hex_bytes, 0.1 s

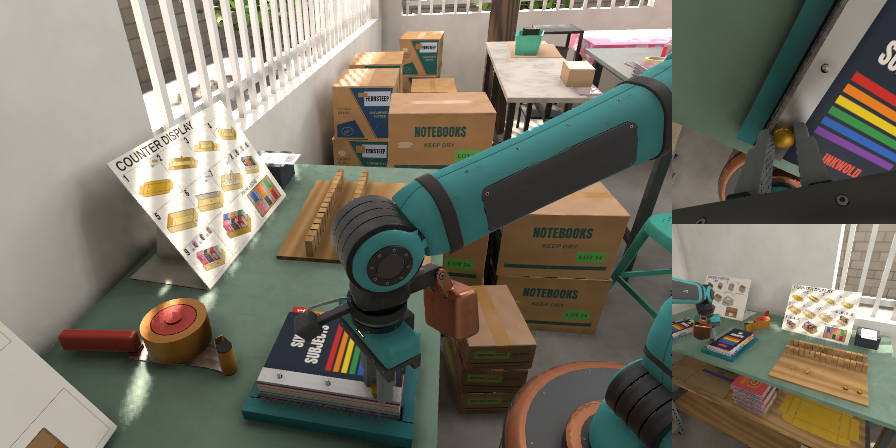R 30 481 394, 1 100 0, -49 0 87, 21. Base. Camera 1369, -3 51 86, 100 5 0

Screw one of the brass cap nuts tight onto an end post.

800800800800800800BD7800800800
